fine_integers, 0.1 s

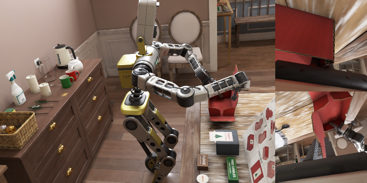R 570 -107 215, 0 72 -69, -99 9 9, 20. L 501 150 29, 61 -1 -79, 1 100 0, 9. Base. Camera 396 -1500 996, -25 85 -47, 97 20 -15
56988,-10664,21480,-16427,18694,7965,1972,50101,15045,2872,93,24863,-54,895,0,0,0

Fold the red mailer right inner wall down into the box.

55967,-13994,21125,-13905,20858,6821,1972,50100,15029,2771,42,24862,-22,624,-1,0,-4
